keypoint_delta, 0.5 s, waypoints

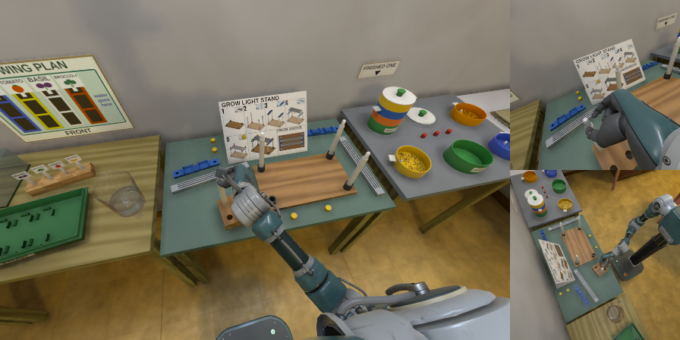R -102 567 408, -68 64 35, 46 0 89, 9, tips 15 30 124, 16 66 125, 7 43 73, -10 40 66, -21 39 59. Base. Head -15 52. Camera 797, 0 79 61, 100 0 0

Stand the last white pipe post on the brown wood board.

R486515506499500497503500505t499497500i499501500m500500501r500500500l500500501 E500499
